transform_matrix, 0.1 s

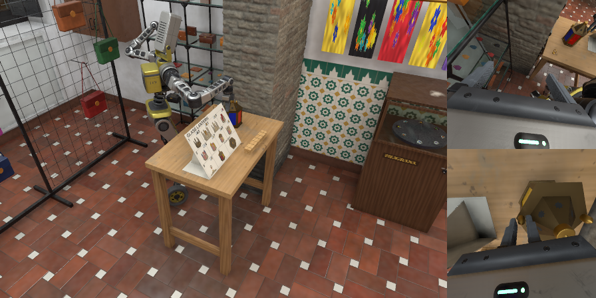R 371 -393 154, 0 0 -100, 61 79 0, 20. L 205 335 406, 66 -41 -63, -58 -81 -9, 110. Base. Camera -317 -2187 1223, 28 76 -59, 94 -35 -1
right matrix: -0.794 0.607 -0.001 0.371 0.607 0.794 0.002 -0.393 0.002 0.001 -1.000 0.154; gripper: 0.020
left matrix: 0.476 -0.582 0.660 0.205 -0.424 -0.809 -0.407 0.335 0.771 -0.086 -0.632 0.406; gripper: 0.110
base: 0.000 0.000 0.000

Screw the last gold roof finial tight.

right matrix: -0.923 0.385 -0.001 0.371 0.385 0.923 0.002 -0.393 0.002 0.002 -1.000 0.154
